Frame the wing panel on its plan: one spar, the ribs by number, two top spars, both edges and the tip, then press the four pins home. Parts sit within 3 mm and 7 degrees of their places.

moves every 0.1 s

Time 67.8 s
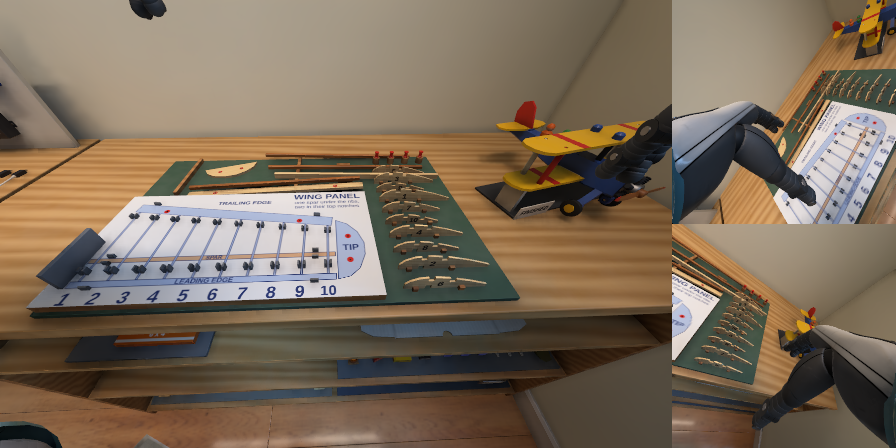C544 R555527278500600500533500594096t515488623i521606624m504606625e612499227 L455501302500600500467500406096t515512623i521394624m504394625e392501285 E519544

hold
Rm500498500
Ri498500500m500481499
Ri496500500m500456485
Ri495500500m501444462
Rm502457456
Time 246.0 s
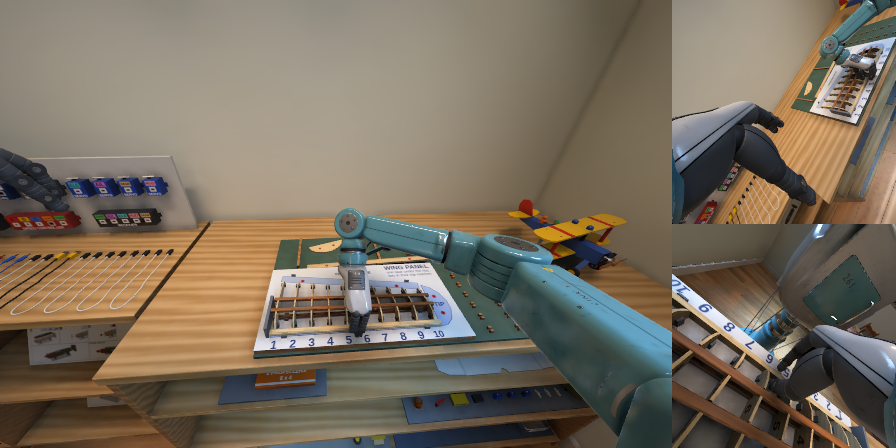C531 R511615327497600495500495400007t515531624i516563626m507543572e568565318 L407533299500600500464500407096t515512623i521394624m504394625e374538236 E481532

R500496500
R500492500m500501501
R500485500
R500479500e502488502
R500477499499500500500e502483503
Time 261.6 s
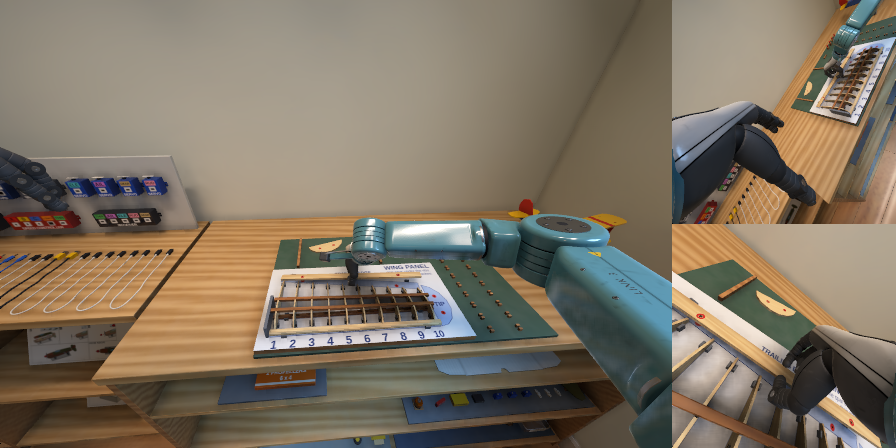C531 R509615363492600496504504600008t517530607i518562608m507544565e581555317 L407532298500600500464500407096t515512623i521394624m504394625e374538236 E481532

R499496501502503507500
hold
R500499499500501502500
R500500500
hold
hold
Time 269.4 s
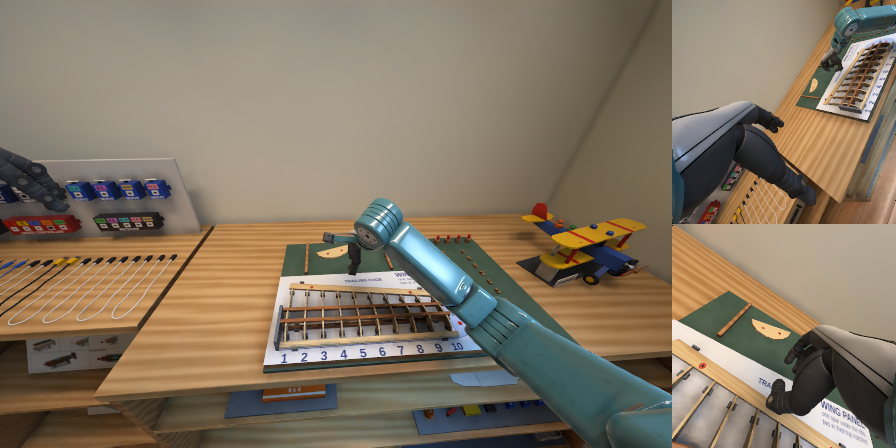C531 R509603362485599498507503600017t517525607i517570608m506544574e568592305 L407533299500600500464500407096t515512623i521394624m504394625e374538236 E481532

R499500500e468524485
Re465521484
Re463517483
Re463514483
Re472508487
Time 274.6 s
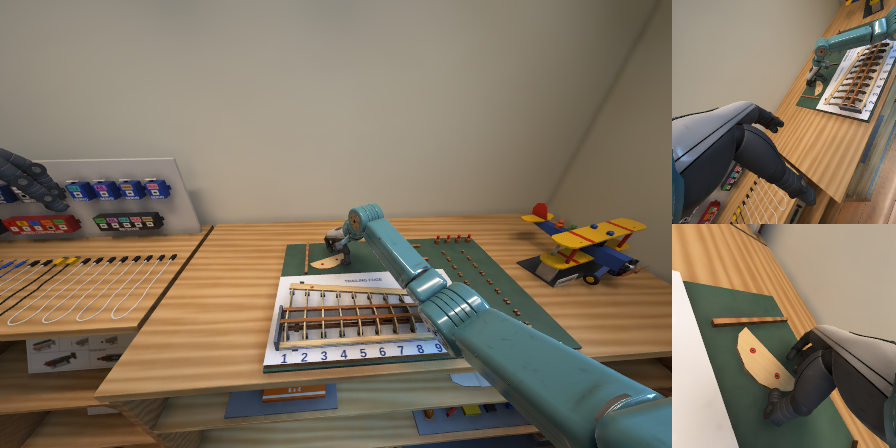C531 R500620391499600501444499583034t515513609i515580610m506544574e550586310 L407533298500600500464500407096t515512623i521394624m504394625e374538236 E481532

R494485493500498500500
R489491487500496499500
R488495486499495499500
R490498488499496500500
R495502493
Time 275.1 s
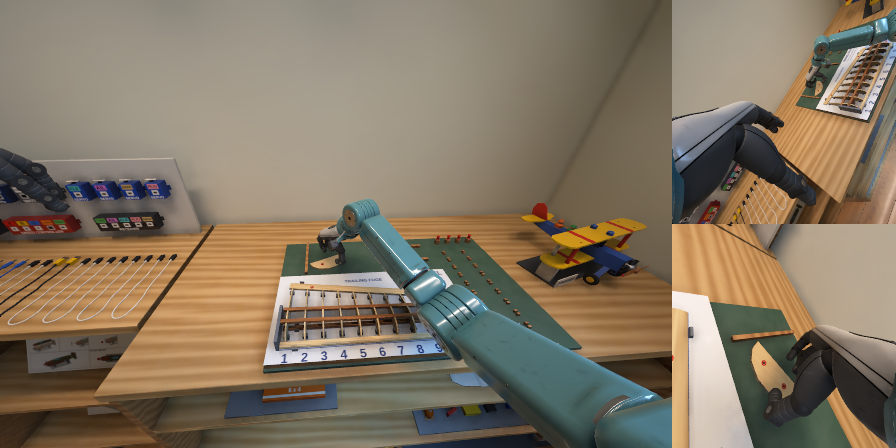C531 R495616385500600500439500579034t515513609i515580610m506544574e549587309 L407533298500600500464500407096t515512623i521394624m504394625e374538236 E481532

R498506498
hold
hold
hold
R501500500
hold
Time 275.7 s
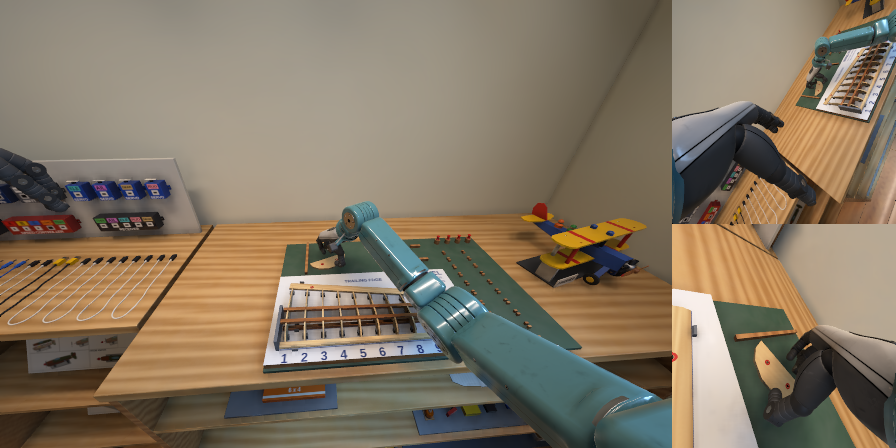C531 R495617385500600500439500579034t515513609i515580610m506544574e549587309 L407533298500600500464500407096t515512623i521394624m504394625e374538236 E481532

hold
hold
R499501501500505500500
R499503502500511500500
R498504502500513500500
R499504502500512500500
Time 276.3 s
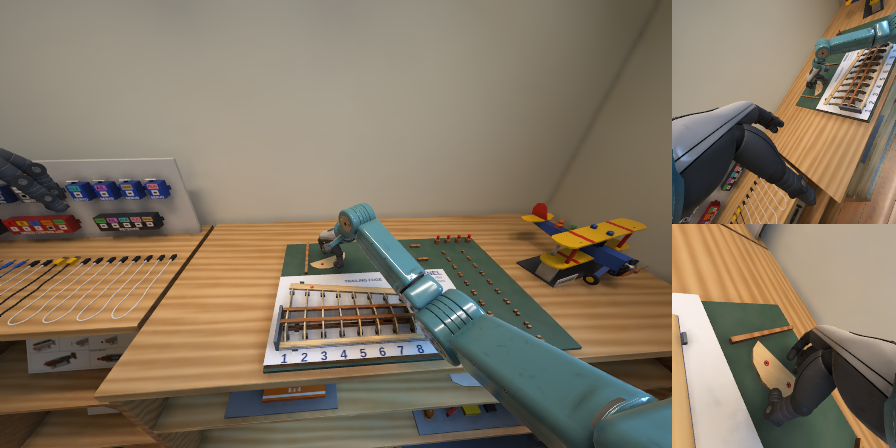C531 R495618385500600500449500586034t515513609i515580610m506544574e548588308 L407533298500600500464500407096t515512623i521394624m504394625e374538236 E481532

R499507501500508500500
R500510500
R500510499
R500507500
hold
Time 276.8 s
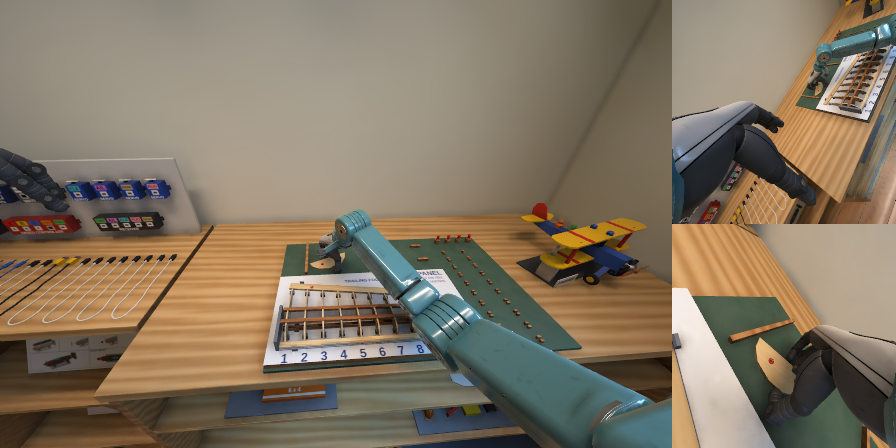C531 R494622385500600500455500590033t515513609i515580610m506544574e547590307 L407533298500600500464500407096t515512623i521394624m504394625e374538236 E481532

R500501500
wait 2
R500502500500500500500t501505497i501496497
hold
R500502500t501505498i501496498
Rt501505499i501496500
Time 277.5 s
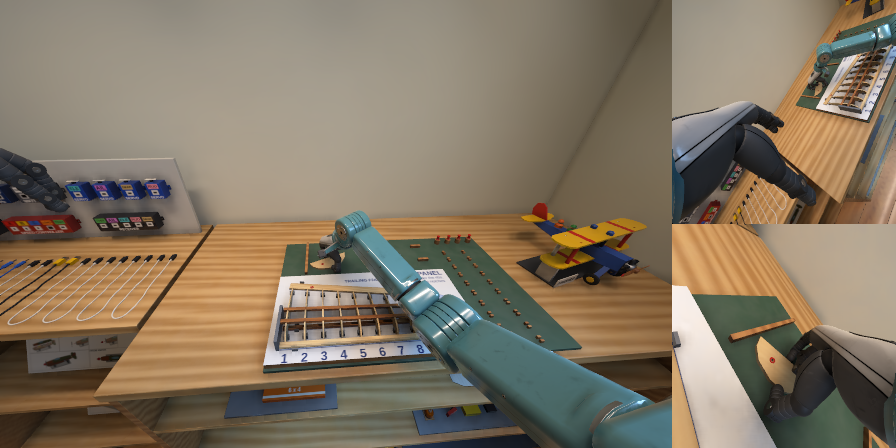C531 R494623385500600500455500590027t516518607i516576607m506544574e547590307 L407533298500600500464500407096t515512623i521394624m504394625e374538236 E481532

Rt500502500i500500501
Ri500498499m500500499
Rt500503499i500497498m500500497
hold
Ri500496499m500500497
Rm500500497
Rt500504500m500500497
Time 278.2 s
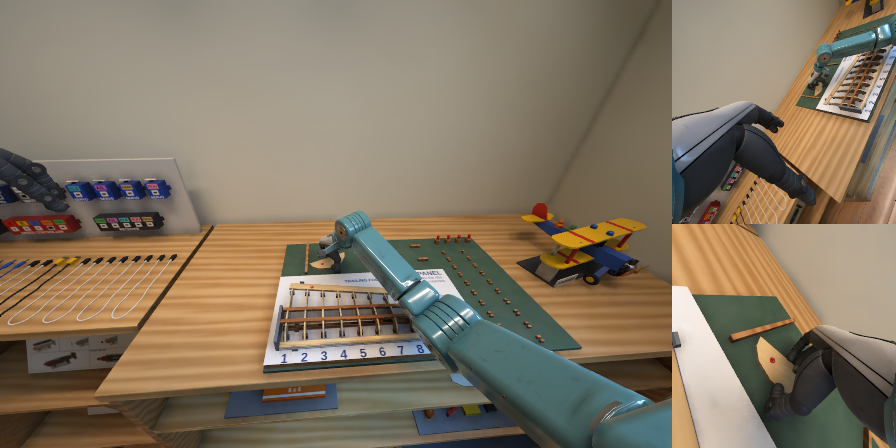C531 R494623385500600500455500590025t516519606i516575607m506544571e547590307 L407533298500600500464500407096t515512623i521394624m504394625e374538236 E481532

Rt500505499m500500497
hold
Ri501495499m500500497
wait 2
R500498500m500500497
R500494500
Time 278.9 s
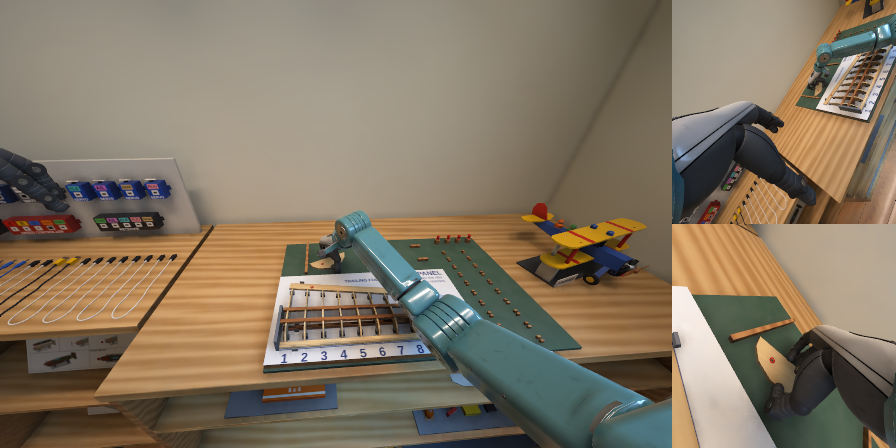C531 R494623385500600500455500590025t516519607i517575607m506544565e547590307 L407533298500600500464500407096t515512623i521394624m504394625e374538236 E481532

R500489500
R502484499500499500500m500501499
R510480494500496500500
R521478488500492500500
R535480481500486500500
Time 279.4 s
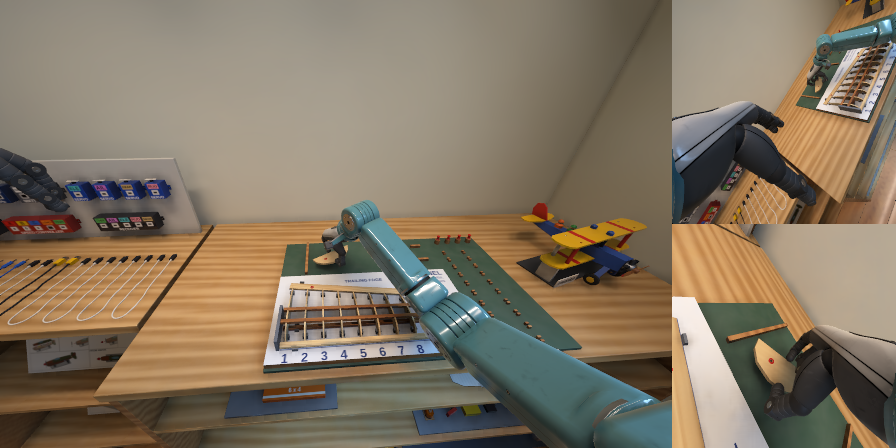C531 R499614383500600500450500587026t516519607i517575607m506545563e552590308 L407533298500600500464500407096t515512623i521394624m504394625e374538236 E481532

R544483476500482500500
R549487472499480500500
R550489471499480500500
R550492472499480500500
R551494472499480500500
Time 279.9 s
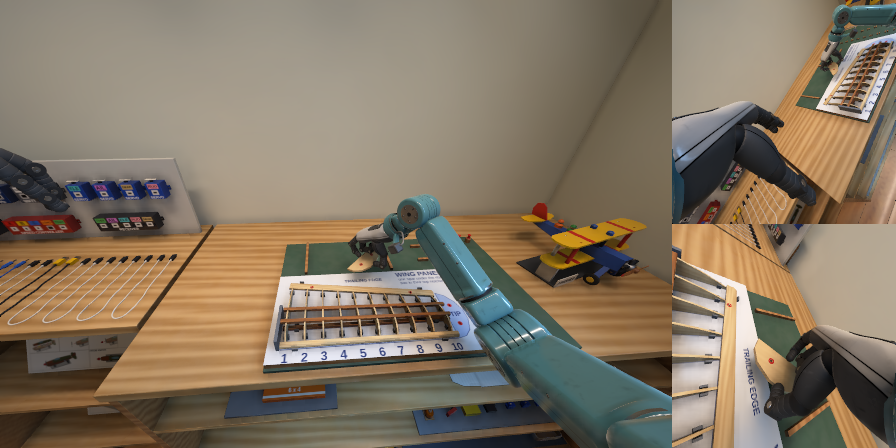C531 R524607369500600501424500564026t516519607i517575607m506545563e576594302 L407533298500600500464500407096t515512623i521394624m504394625e374538236 E481532

R551495471499480500500
R551496471499480500500
R551497471499479500500
R551498471499479500500
R551500471499480500500
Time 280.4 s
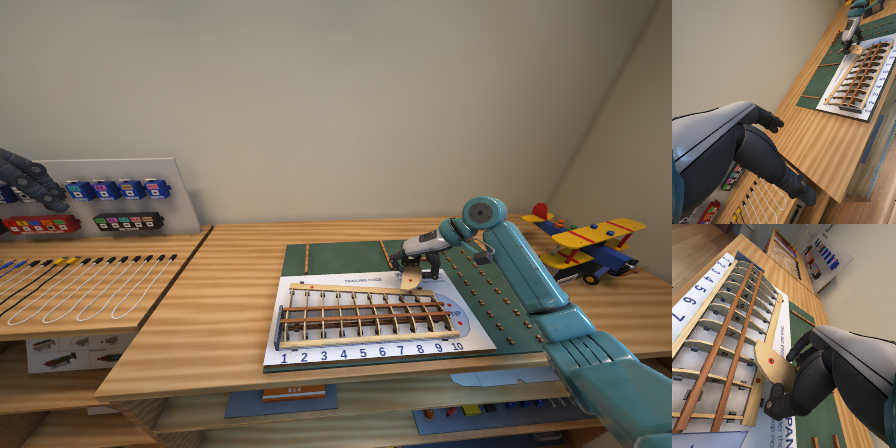C531 R551605353500600500405500532026t516519607i517575607m506545563e597592291 L407533298500600500464500407096t515512623i521394624m504394625e374538236 E481532

R551503471499480500500e539484476
R550506472499480500500e538480475
R548508474500481500500e534478475
R539513478500485500500e523486479
R527517484499489499500e516490484
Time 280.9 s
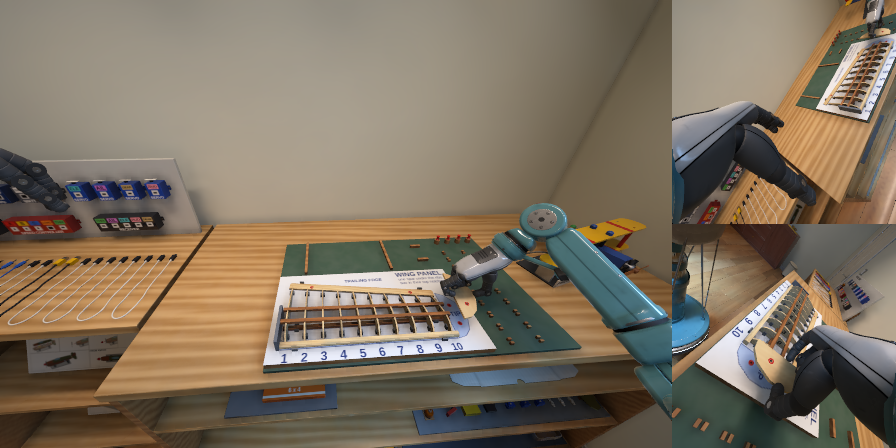C531 R575609339499600501400500498026t516519607i517575607m506545563e614584279 L407533299500600500464500407096t515512623i521394624m504394625e374538236 E481532

R514518492499494499500e511492490
R505516498e505496495
R501510500
hold
hold
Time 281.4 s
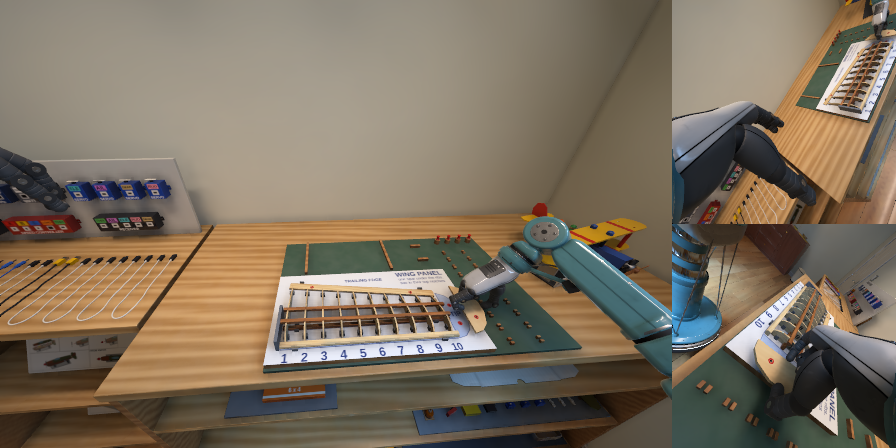C531 R579615337500600500400500493026t516519607i517575607m506545563e617582276 L407533298500600500464500407096t515512623i521394624m504394625e374538236 E481532

hold
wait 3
R499505500
R499510500500499500500
R500511500
R500507500
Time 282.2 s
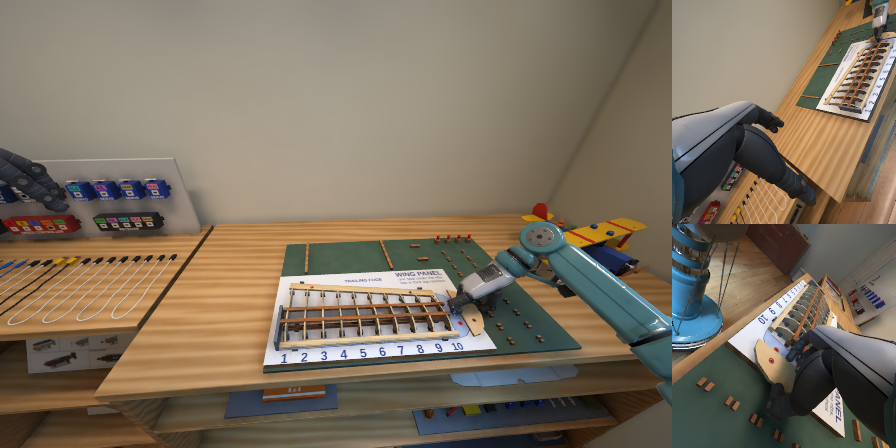C531 R579618337500600500400500492026t516519607i517575607m506545563e616583275 L407533298500600500464500407096t515512623i521394624m504394625e374538236 E481532

R500504500
hold
hold
Rt501502500i500498500
Rt500501500i500499500
R500500500t500499500i500501500
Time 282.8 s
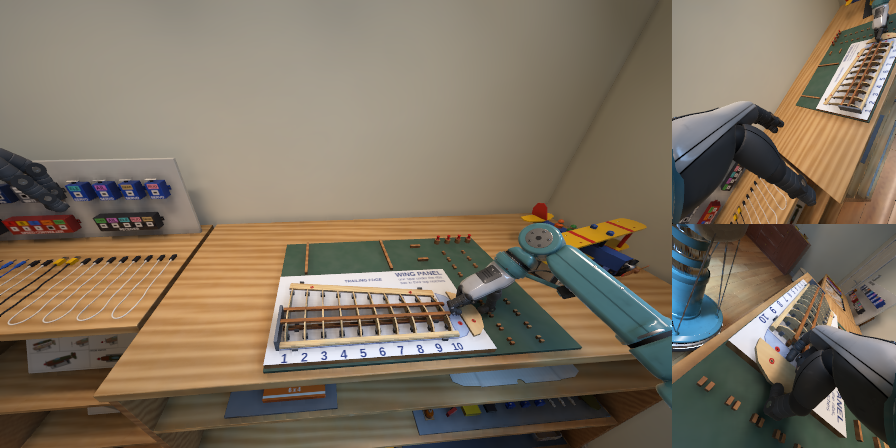C531 R579619337500600500400500492026t516519607i517575607m506545563e616584275 L407533298500600500464500407096t515512623i521394624m504394625e374538236 E481532

Rt499498500i500502500
Rt499497501i500503500
Rt499495503i499504503m500500502
Ri499504503m500499506
Rm500500506
Rm500500506
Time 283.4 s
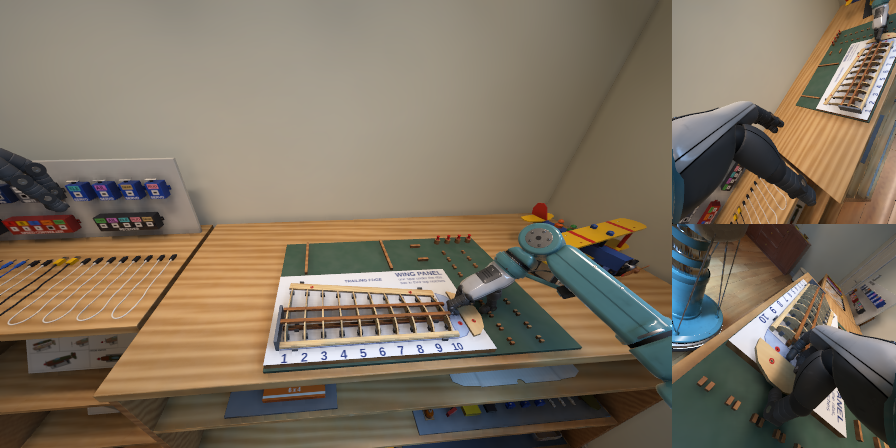C531 R579619337500600500400500492033t515514610i516580610m506544568e616584275 L407533298500600500464500407096t515512623i521394624m504394625e374538236 E481532

R500498500m500500505
R500497500500500505500
R500496500499500512500
R501496500499501517500m500500502
R501496501499501519500
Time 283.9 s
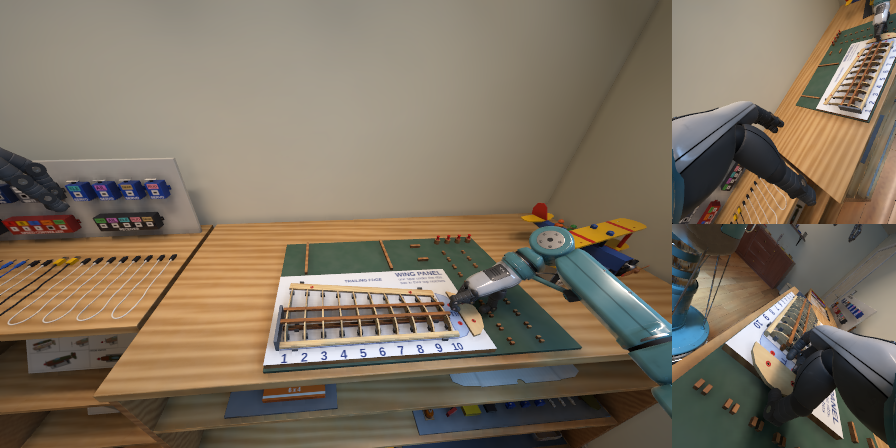C531 R578617337482598499402482493034t515514610i516580610m506544573e615586274 L407533298500600500464500407096t515512623i521394624m504394625e374538236 E481532

R502496500499500519500
R502495501499500517500
R499496500499500513500
R493499499
R489500499
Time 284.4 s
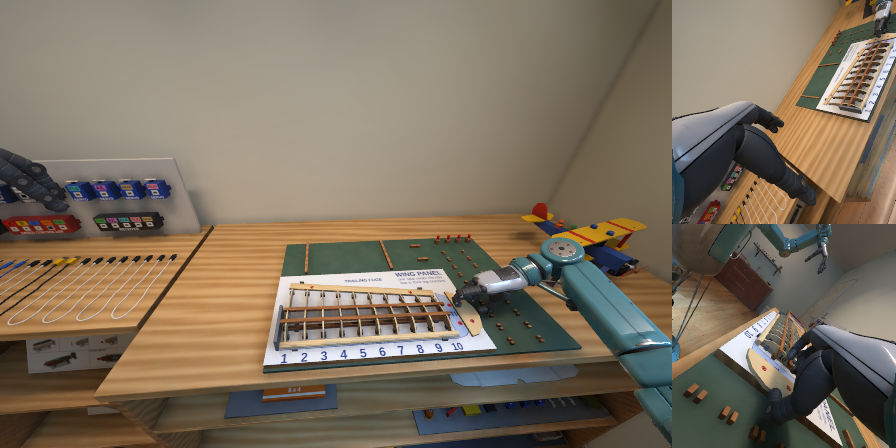C531 R576615337460592498409460493034t515514610i516580610m506544574e612590275 L407533298500600500464500407096t515512623i521394624m504394625e374538236 E481532

R490500499
R491500500
R491500500
R491500499
R491500499
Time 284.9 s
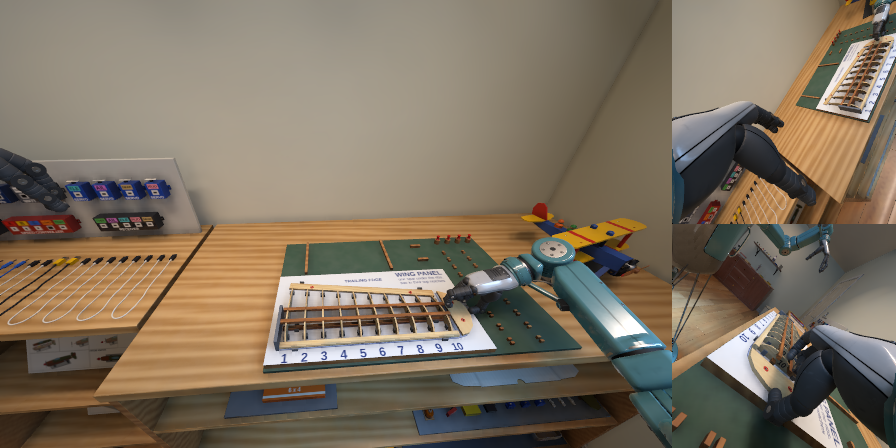C531 R571615337461592498408461493034t515514610i516580610m506544574e611591274 L407533298500600500464500407096t515512623i521394624m504394625e374538236 E481532

R493501499
R496500500
hold
hold
hold
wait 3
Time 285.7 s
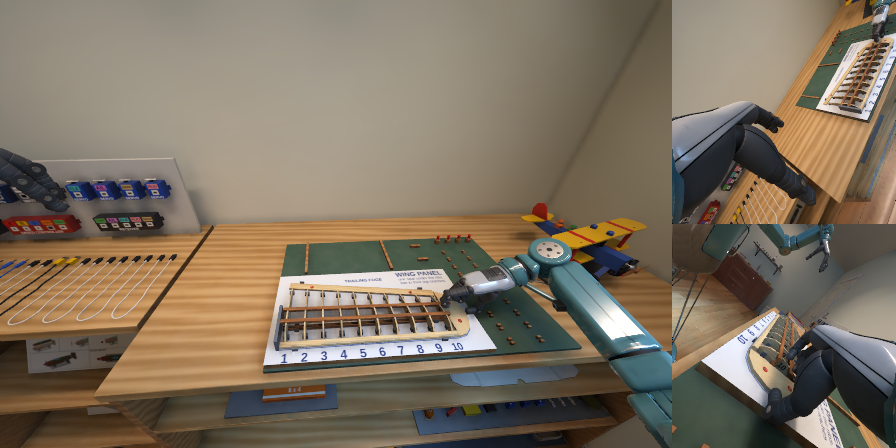C531 R570615337461592498408461493034t515514610i516580610m506544574e611592274 L407533298500600500464500407096t515512623i521394624m504394625e374538236 E481532

R502488500
R503476500
R503470500
R499473500
R483483499
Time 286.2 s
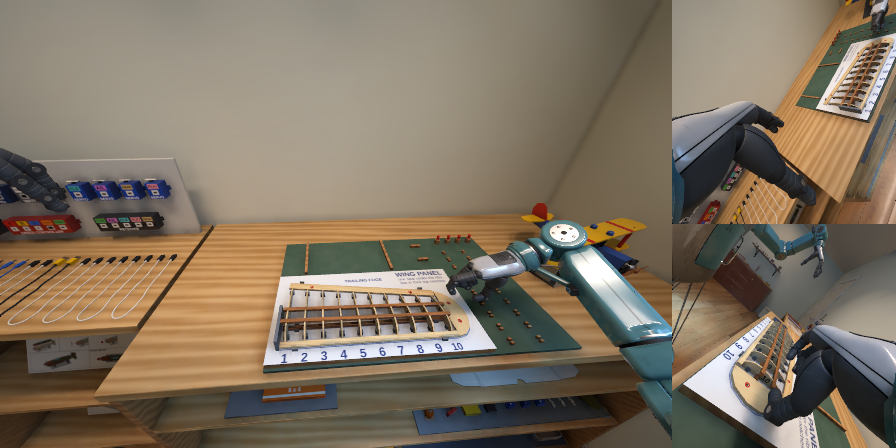C531 R570603337461592498408461493034t515514610i516580610m506544574e613588276 L407533298500600500464500407096t515512623i521394624m504394625e374538236 E481532

R466494498
R457500497
R456500497
R457500497
R460500497
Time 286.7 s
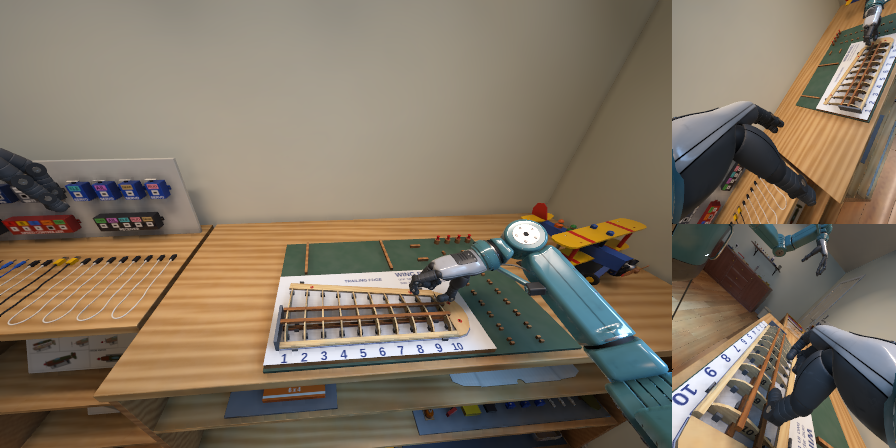C531 R547603335461592497408461493034t515514610i516580610m506544574e608593278 L407533298500600500464500407096t515512623i521394624m504394625e374538236 E481532

R474500498
hold
hold
hold
B500499500
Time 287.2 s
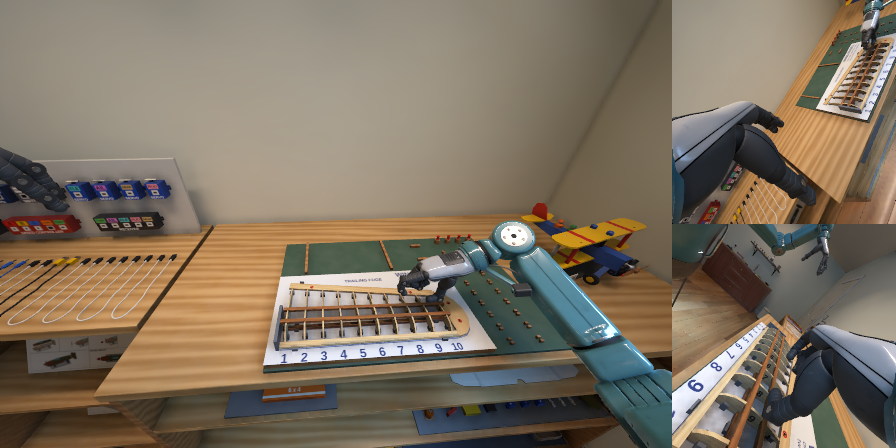C531 R543603335461592498408461493034t515514610i516580610m506544574e605594279 L407533298500600500464500407096t515512623i521394624m504394625e374538236 E481532

B498493500
B494482500
B490470500
B487459500
B484450500
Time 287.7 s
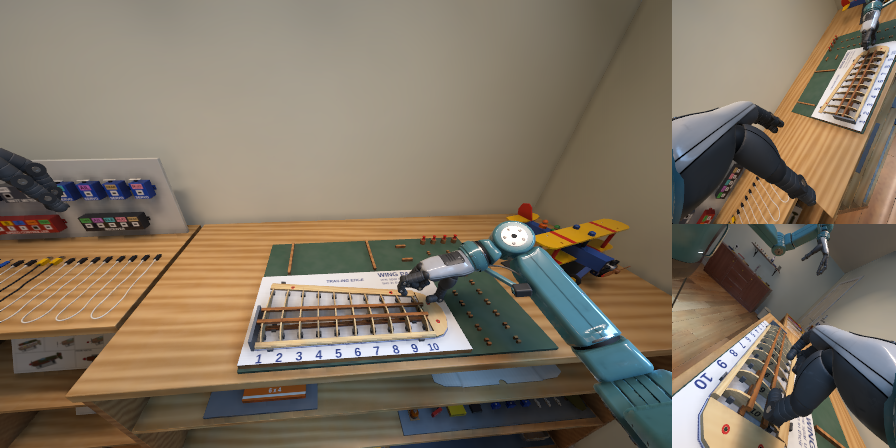C531 R543602335461592498408461493034t515514610i516580610m506544574e603594279 L407533299500600500464500407096t515512623i521394624m504394625e371538236 E481532

B482445500
B481442500
R500500500 B481442500
B483446500
B485452500
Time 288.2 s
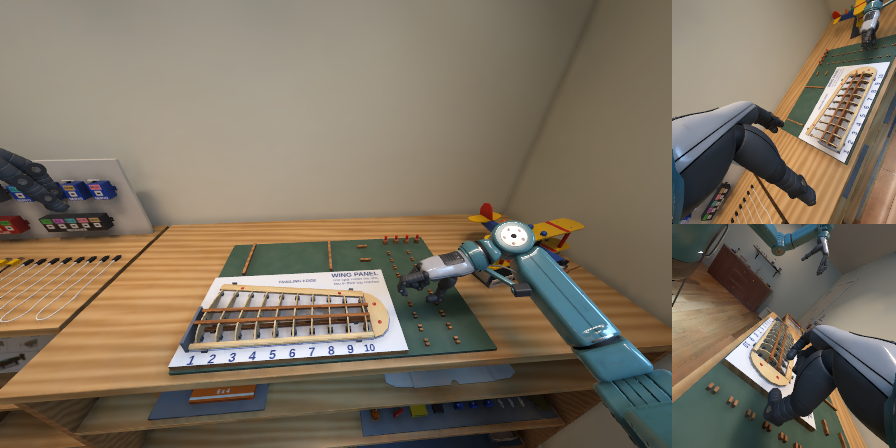C531 R543603335460592498408460493034t515514610i516580610m506544574e602594279 L407532298500600500464500407096t515512623i521394624m504394625e371538236 E481532

B487461500
B490471500
B495483500
hold
hold
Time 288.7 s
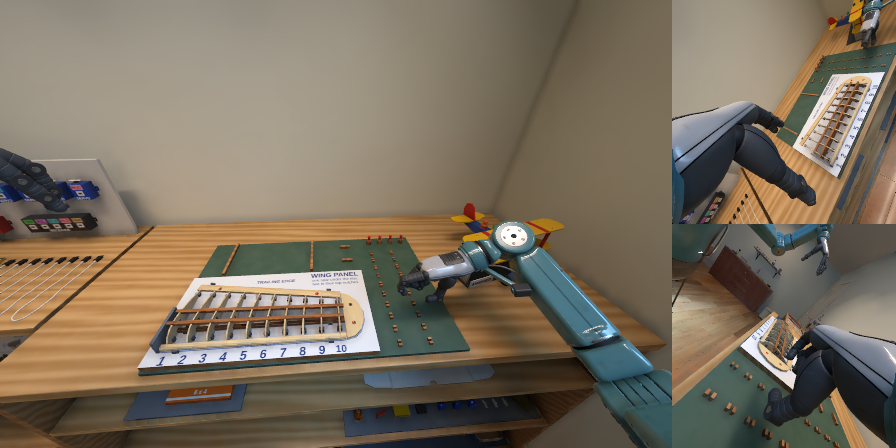C531 R543603335460592498408460493034t515514610i516580610m506544574e605594279 L407533298500600500464500407096t515512623i521394624m504394625e374538236 E481532

hold
hold
hold
hold
hold
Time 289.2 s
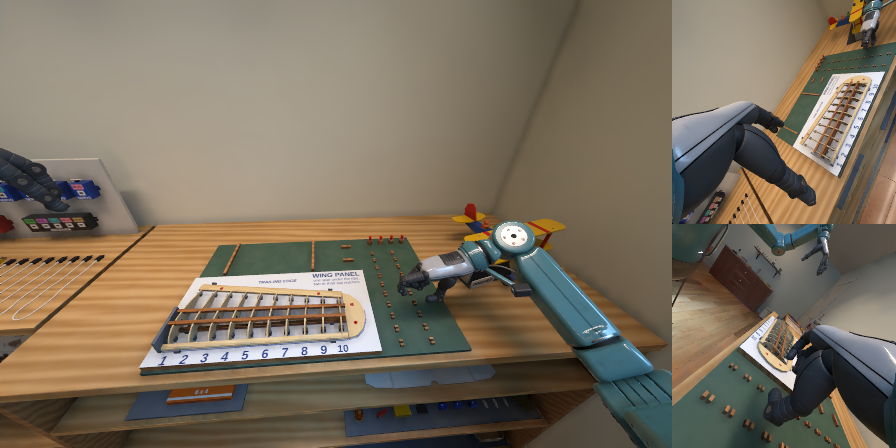C531 R543603335461592498408461493034t515514610i516580610m506544574e606594279 L407533298500600500464500407096t515512623i521394624m504394625e374538236 E481532

hold
R502500511500501500500t500501499i500499498
R505500524500503500500t501506497i501493498
R507500534500506499500t502511497i502488498
R508500541500511498500t502511498i501489499
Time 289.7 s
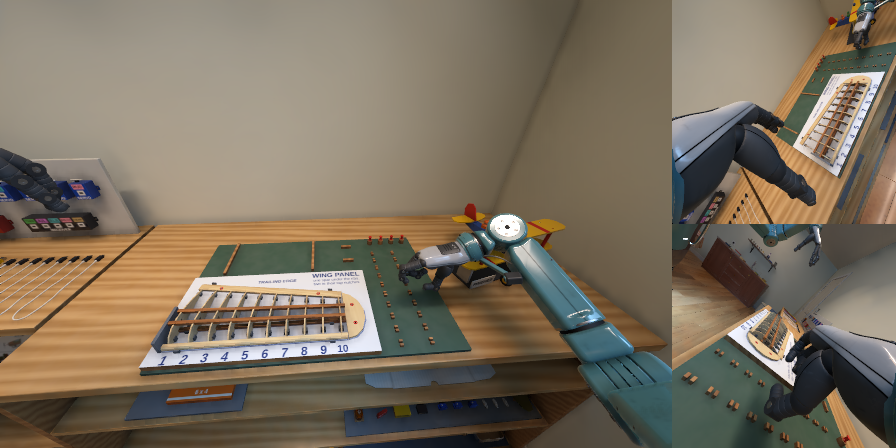C531 R545603346461592500408461500022t516521607i517572608m506544574e603592285 L407533298500600500464500407096t515512623i521394624m504394625e374538236 E481532

R509500548500518496500t501509499
R510500552500524495500t501507500i500495500
R509500551500527495500i501495500
R508501547499528496500t500497500i501498500
R508501542499529496500t500497499i501495499m500500498
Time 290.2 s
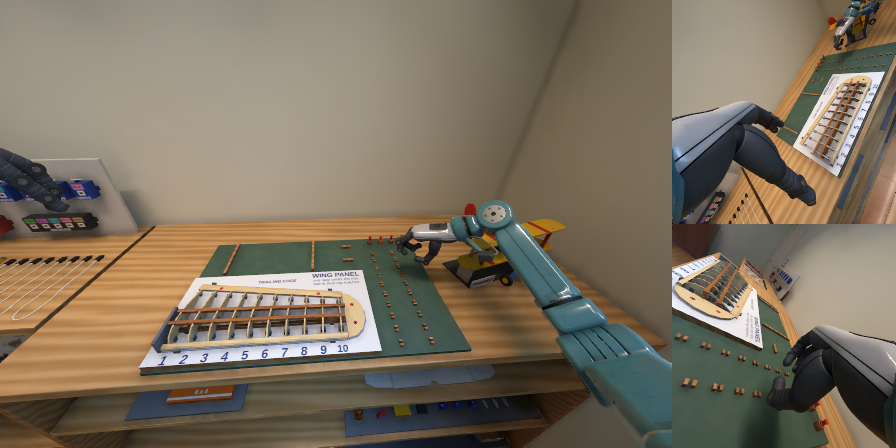C531 R550603372472595513414469541012t517527607i518565608m506544574e599588293 L407533298500600500464500407096t515512623i521394624m504394625e374538236 E481532

R507501540498529495500t500500499i500499500m500499500
R506501537498529496500t500503500m500500501
R506501536498528496500
R505502534497528496500t500501499i500498499m500501500
R505502534497528497500t500501500i499500500
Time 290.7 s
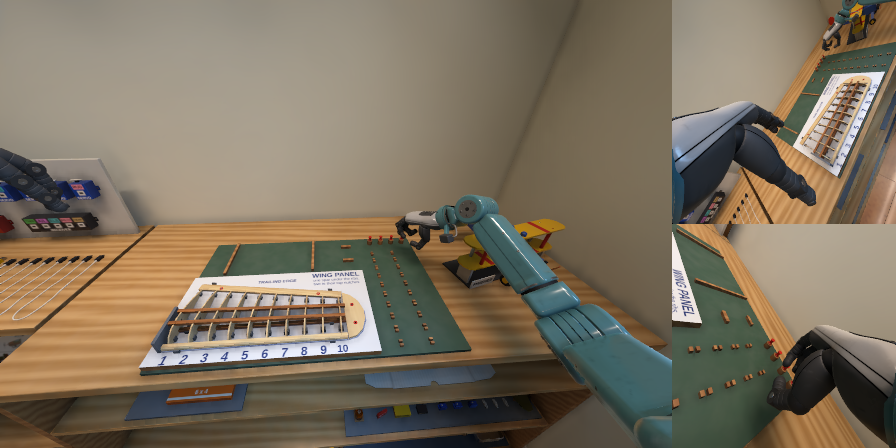C531 R554604392487598518444478580009t517529606i518563607m506544574e594585299 L407533298500600500464500407096t515512623i521394624m504394625e374538236 E481532

R505503532497529498500t500501499i500499499
R505504532496529498500t500501500i500501500
R504505531496528498500t500501500m500499501
R504506530496527498500
R504507525497524499500
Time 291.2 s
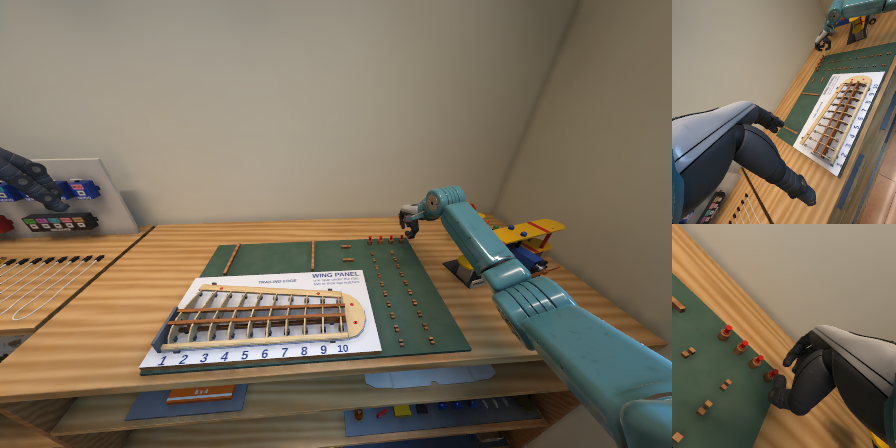C531 R557607408498599513489487599008t517530606i518563607m506543575e580581309 L407533298500600500464500407096t515512623i521394624m504394625e374538236 E481532

R503508520498520499500
R502510514498515499500
R501511510499511500500
R501511506500506500500
R500508502
